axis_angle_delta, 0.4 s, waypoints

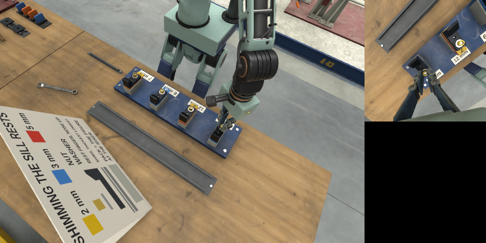R 384 355 100, 0 1 -100, -45 -89 -1, 12. Base. Camera 742 367 689, -43 -20 -88, -55 83 8

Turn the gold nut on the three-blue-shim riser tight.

position: 0.1 0.0 0.0; rotation: 0.00 0.00 -1.00 41.2; gripper: 0.6
base: 0.0 0.0 0.0
